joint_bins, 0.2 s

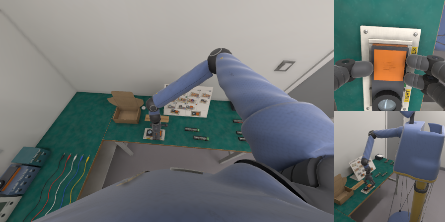R joints 81 11 -125 107 -58 -18 14, 525 34 36, -2 -1 -100, -98 18 2, 46, tips 0 -35 159, 15 33 160, -15 34 160. Torso joints 889. Base. Head -5 55. Camera 130 -10 934, 57 -5 -82, -9 -100 0

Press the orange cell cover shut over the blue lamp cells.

129 129 129 130 127 128 129 61 128 133 128 128 122 128 128 122 128 128 128 128 128 128 128
